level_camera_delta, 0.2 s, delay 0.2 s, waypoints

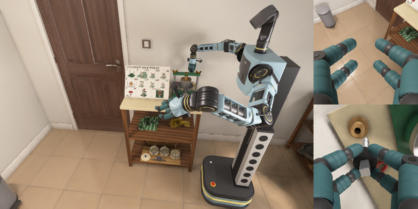R 346 727 1679, 0 100 0, -44 0 -90, 6, tips 19 -11 128, 19 11 128, -19 9 128, -19 -11 128. L 24 431 604, -62 56 55, 66 0 75, 25, tips 19 20 131, 19 -21 131, -19 -21 131, -19 20 131. Base. Camera 907, 0 56 83, 100 0 0

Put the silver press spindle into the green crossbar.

R447388437501414500494t499514493i500477486m500478487r500522487 L499500499500500500499t500500500i500500499m500499500r500500500 B500500500
